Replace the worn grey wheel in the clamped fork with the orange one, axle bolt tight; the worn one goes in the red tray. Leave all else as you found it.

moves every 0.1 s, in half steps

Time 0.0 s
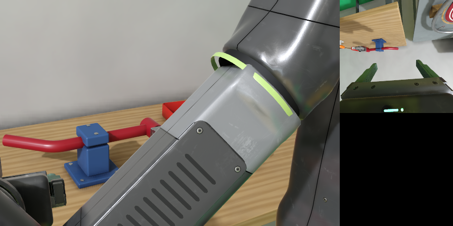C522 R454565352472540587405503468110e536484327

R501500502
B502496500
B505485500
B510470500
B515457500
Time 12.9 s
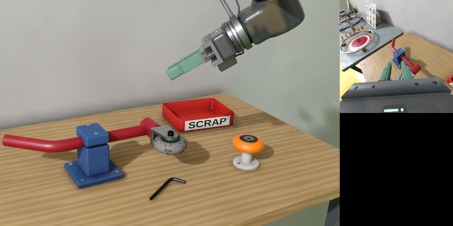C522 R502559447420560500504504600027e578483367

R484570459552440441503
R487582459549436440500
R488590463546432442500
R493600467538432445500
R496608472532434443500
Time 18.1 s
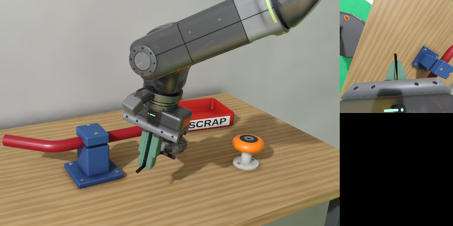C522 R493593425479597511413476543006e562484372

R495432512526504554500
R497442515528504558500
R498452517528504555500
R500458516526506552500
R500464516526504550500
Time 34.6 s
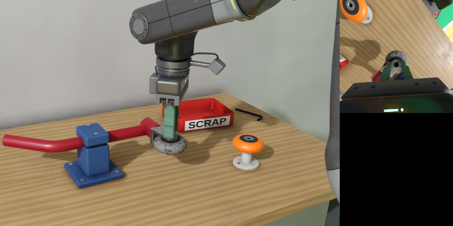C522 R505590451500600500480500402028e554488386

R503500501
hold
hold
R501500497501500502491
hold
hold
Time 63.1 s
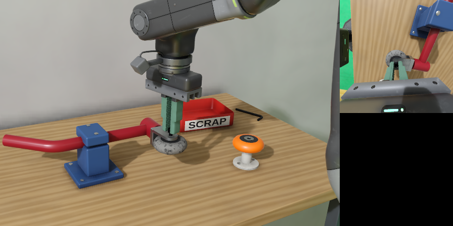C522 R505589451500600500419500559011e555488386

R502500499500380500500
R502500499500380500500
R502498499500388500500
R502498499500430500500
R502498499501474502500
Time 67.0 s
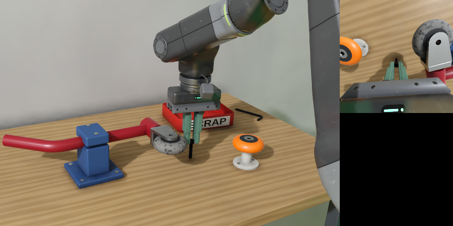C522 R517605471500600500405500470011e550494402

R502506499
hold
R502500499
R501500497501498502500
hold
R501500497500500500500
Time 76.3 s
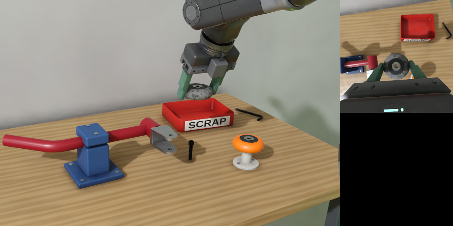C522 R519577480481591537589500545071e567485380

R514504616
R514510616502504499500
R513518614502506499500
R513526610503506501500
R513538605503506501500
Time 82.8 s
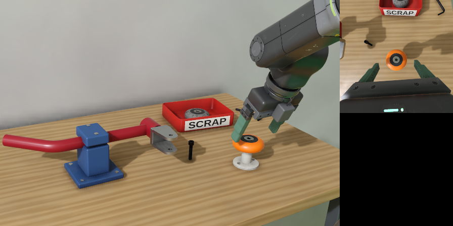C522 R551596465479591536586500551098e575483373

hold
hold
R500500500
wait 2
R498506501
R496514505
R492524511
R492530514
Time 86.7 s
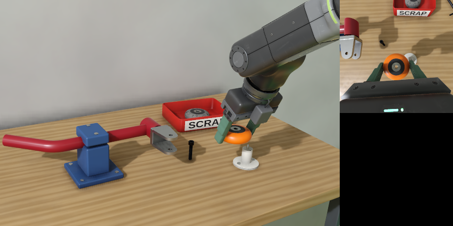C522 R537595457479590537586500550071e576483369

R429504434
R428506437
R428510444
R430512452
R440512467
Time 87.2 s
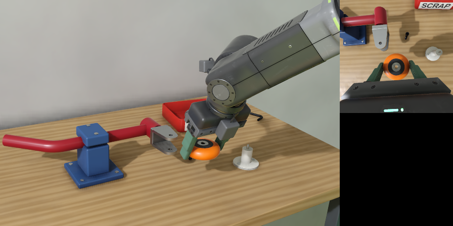C522 R518596441479590537586500550071e575483367

R454510482
R470506496
R484502504
hold
hold
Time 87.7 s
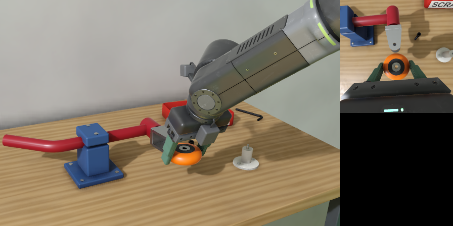C522 R511598440478591537586500550071e571483370

hold
hold
R500500500
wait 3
R499498503
R498500505499500498500
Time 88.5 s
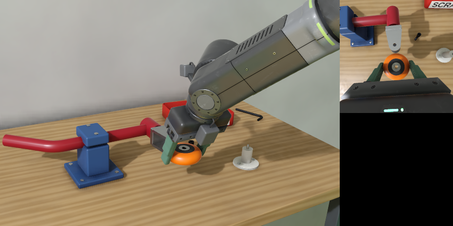C522 R511598440478591537586500551071e570483370

R496500509
R492500514499500498500
R490498519
R489500522
R489500522
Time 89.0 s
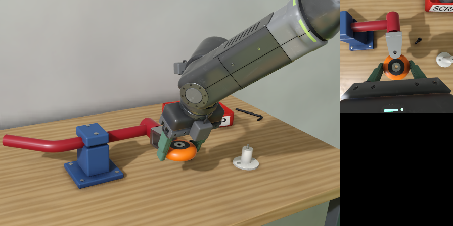C522 R508598445480591536586499551071e567484373

R488498520
R488498520
R488500520
R488498520
R490498519
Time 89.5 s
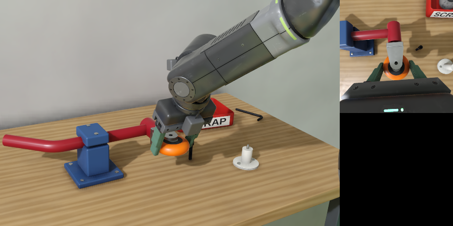C522 R505598450479591536586500551071e563485376

R493498516
R494498510
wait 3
R502498499500500500521
hold
hold
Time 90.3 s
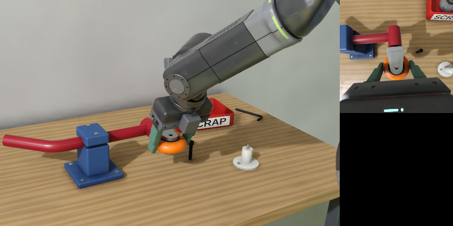C522 R504598452479591536586499551071e561485378

hold
R502500499
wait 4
R500498500
R500498500501500502500
hold
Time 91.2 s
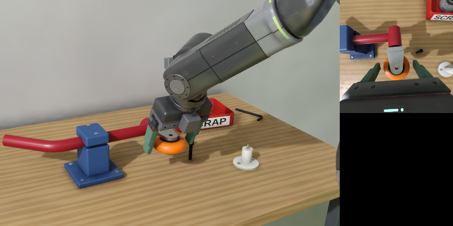C522 R504598452479591536586500551092e561485378

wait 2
R500500500500500500460
R500500500500500500460
R500498500500500500460
R502498499500500500460
R502500499500500500460
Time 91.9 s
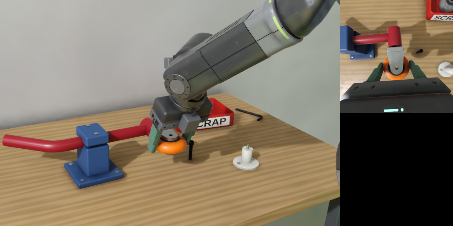C522 R504598452479591536586500551071e561485378

R502500499500500500490
R500498500500500500490
R500498500500500500490
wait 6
R503498498
hold
R503498498
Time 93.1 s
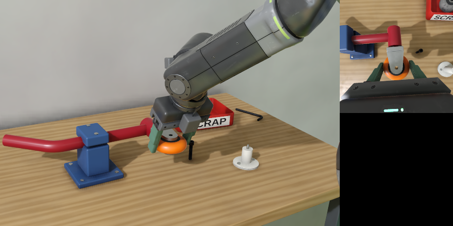C522 R504598452479591536586500551071e561485378

hold
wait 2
R501498497501500502521
hold
R502498499
hold
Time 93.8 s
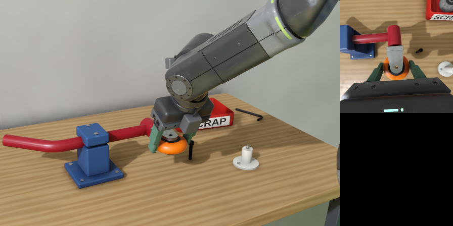C522 R504598452478591536586500551079e561485377

hold
hold
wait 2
R502492499
R503480498
R506458499501498497500
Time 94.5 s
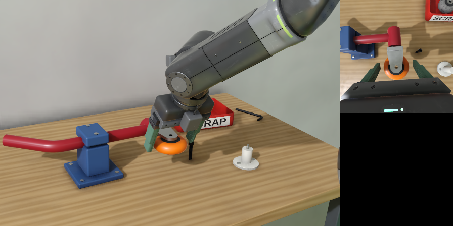C522 R504596452478591537586500551092e563485376

R509438500500492496500
R512424505502474487500
R516422512504454479490
R518434520504432470500
R517452523503416464478
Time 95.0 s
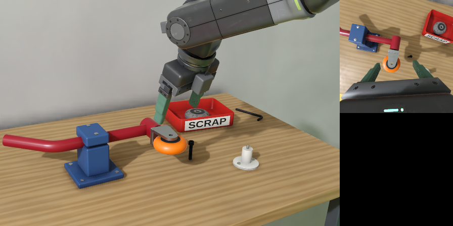C522 R507578454481593532565487575092e571483371

R516470525505408463500
R515480523504406466482
R515490523502404467500
R515500523501404469488
R515506523501402472500
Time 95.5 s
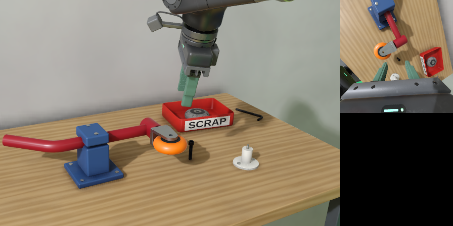C522 R511573460487597520480477595047e567484376

R515512523499402473488
R514520524498402476500
R513526523496402480495
R513534523492400482500
R513544520493400483500
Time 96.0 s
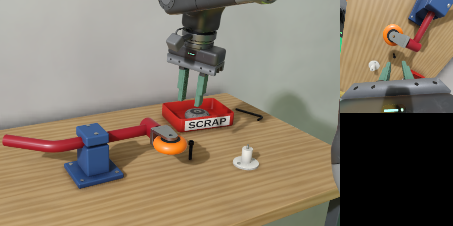C522 R515579467495600508409492541030e560487387

R511558519493406488500
R511568515492416490500
R509568511493436492500
R506560506495460496500
R504540503497480499500
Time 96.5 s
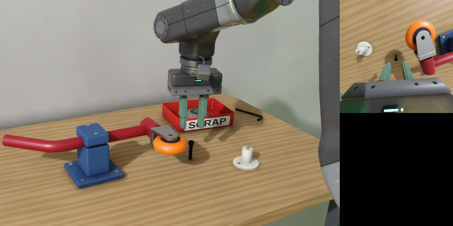C522 R517596471500600500403500477030e552492399

R502520499500494500500
hold
R501500497
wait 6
R503498498
hold
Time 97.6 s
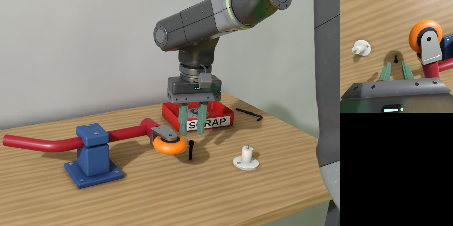C522 R517599471500600500403500474030e551492400

hold
hold
R501502497
R501506497
R502514499
R502520499
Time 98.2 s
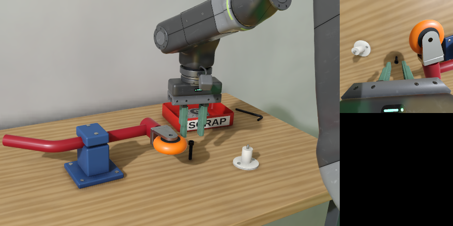C522 R517601471500600500403500474030e551493400

R502522499
R501518497
R502512499
R502506499
hold
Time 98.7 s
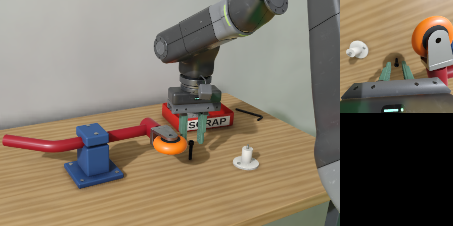C522 R517605471500600500403500474030e550494402

R501500497
hold
hold
R502498499500500500470
hold
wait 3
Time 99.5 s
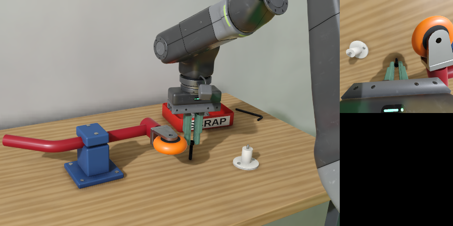C522 R517605471500600500403500474011e550494402

hold
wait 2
R501496497
R501490497
R501476497
R501464497
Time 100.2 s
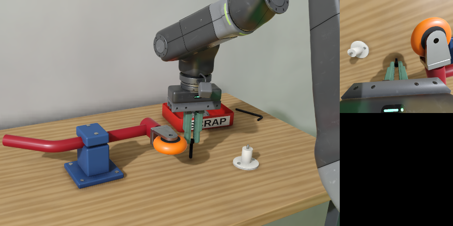C522 R517603471500600500403500474011e550493401

R499450494
R493440488500498500500
R488430479
R482426469
R477428458500498500500
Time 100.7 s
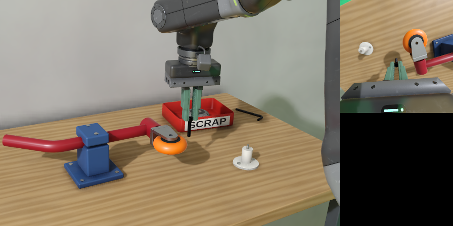C522 R515587467500600500404500474011e555489393

R470434450
R466448448498498501500
R468462447498498501500
R473478456500498500500
R481490465500498500500
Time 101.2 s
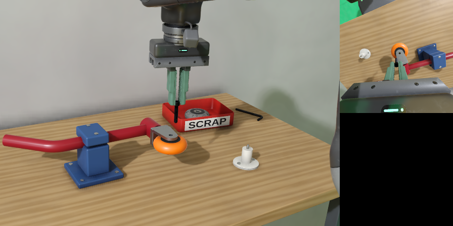C522 R506575454500600500404500472011e558486383

R488500479
R496504489
hold
hold
hold
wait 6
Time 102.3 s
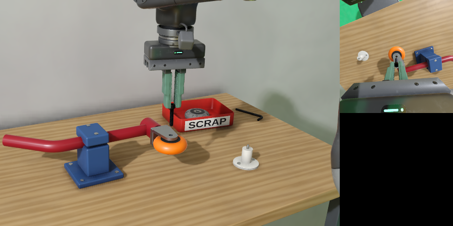C522 R505575451500600500404500471011e558486382

hold
R500500500
R500502500
R501506497
R501508497
R502510499
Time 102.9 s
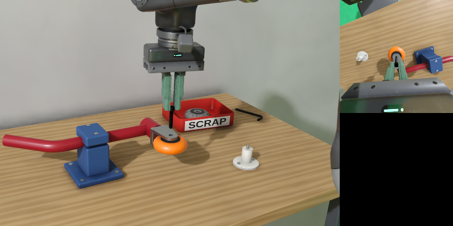C522 R504577451500600500404500471011e558486382

R502510499
R502510499
R501510497
R502510499
R502510499
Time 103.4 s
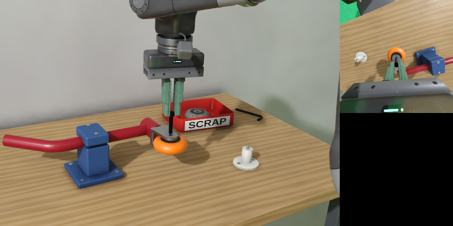C522 R504580451500600500404500471011e557487383

R502510499
R502510499
R502510499
R502510499
R502510499
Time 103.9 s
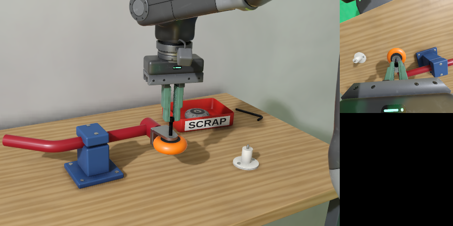C522 R504583451500600500404500471011e556487384

R502510499
R502510499
R502510499
R501510497
R501510497
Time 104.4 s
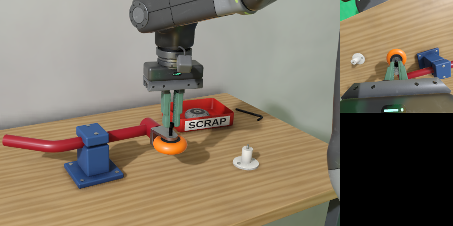C522 R505586451500600500404500471011e555487385

R502510499
R502510499
R502508499
R502508499
R502506499
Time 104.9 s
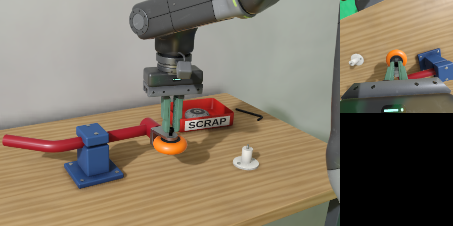C522 R505589451500600500404500471011e555488385

R502504499
hold
hold
R500500500500546500500
R500500500500594500500
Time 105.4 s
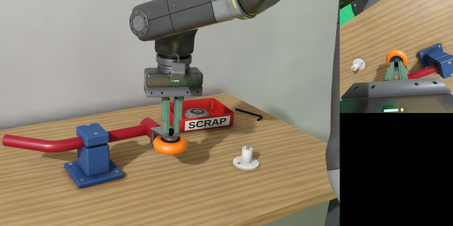C522 R505589451500600500400500493011e554488386

R502500499501616502500
R502500499501618502500
R502500499500618500500
R502500499500618500500
R502500499500616500500
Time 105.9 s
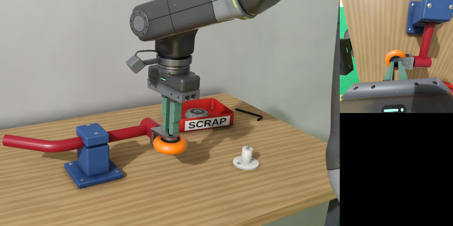C522 R504589451500600500447500585011e555488385

R502500499500616500500
R502500499500618500500
R502500499500618500500
R502500499500618500500
R502500499500618500500
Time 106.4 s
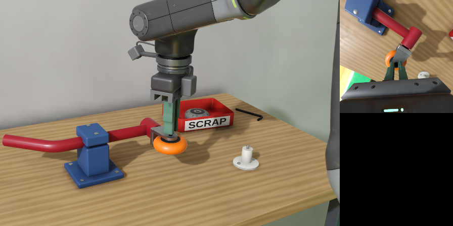C522 R504589451500600500549500587011e554488386

R501500497500616500500
R501500497500616500500
R501500497500618500500
R501500497500618500500
R501500497500618500500
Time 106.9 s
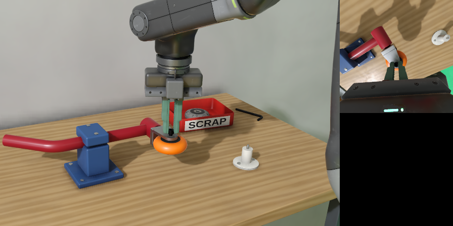C522 R505589451500600500600500509011e554488386

R501500497500618500500
R501500497500616500500
R501500497500616500500
R501500497500618500500
R501500497500618500500
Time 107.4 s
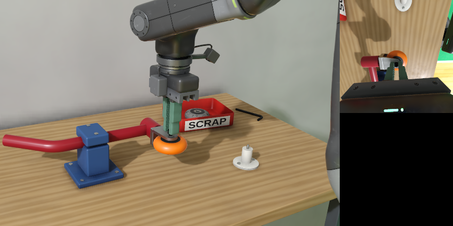C522 R505589451500600500555500416011e554488386

R501500497500618500500
R501500497502610499510
R499500498502570499509
hold
hold
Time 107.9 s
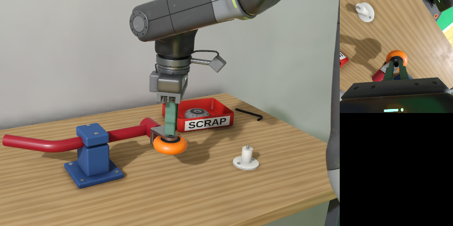C522 R505589451500600500484500401020e554488386

hold
hold
hold
hold
R502498499500452500500
R502498499500404500500
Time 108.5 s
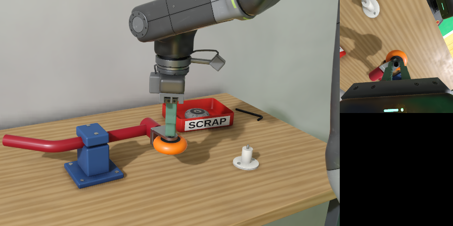C522 R504589451500600500507500400020e554488386

R502498499498384501500
R502500499498384501500
R502500499500384500500
R502498499500382500500
R502498499500382500500
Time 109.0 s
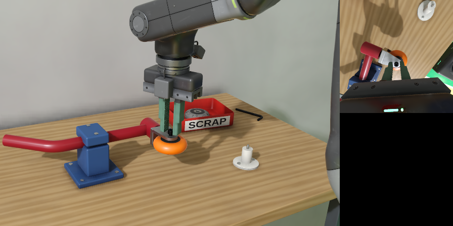C522 R504589451500600500591500459020e554488386

R502500499500384500500
R502500499500384500500
R502498499500382500500
R502498499500382500500
R502498499500382500500
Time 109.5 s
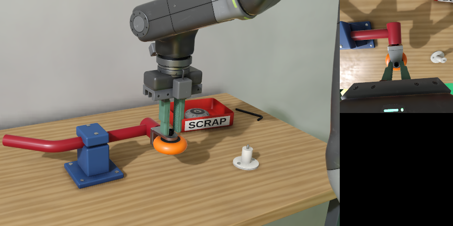C522 R505589451500600500580500561020e554488386

R502500499500382500500
R502500499500384500500
R502500499500384500500
R502498499500382500500
R502498499500382500500
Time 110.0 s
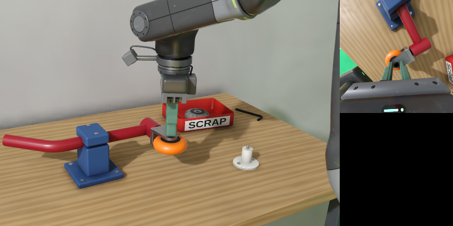C522 R505590451500600500495500600020e554488386

R502498499500384500500
R502498499500384500500
R502500499500382500500
R500500500500382500500
R500500500500382500500
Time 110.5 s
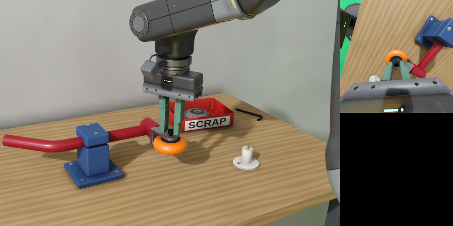C522 R504590451500600500406500533020e554488386

R501498497500382500500
R501498497500392500481
R502498499501432502500
R502500499501474502500
hold
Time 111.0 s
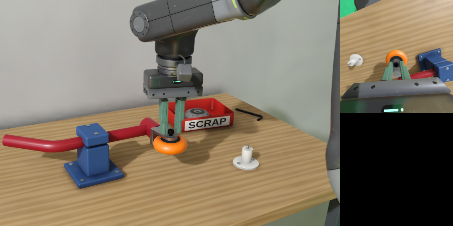C522 R505590451500600500404500471013e554488386

R502498499
R500498500500500500500
hold
hold
hold
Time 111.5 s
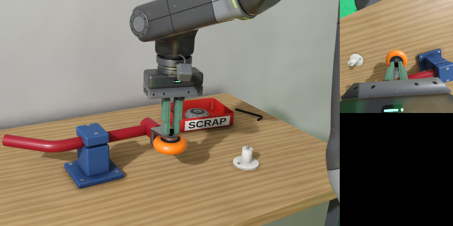C522 R505589451500600500404500471011e554488386

R500500500500548500500
R500500500500596500500
R500500500500616500500
R502500499500618500500
R502500499500618500500
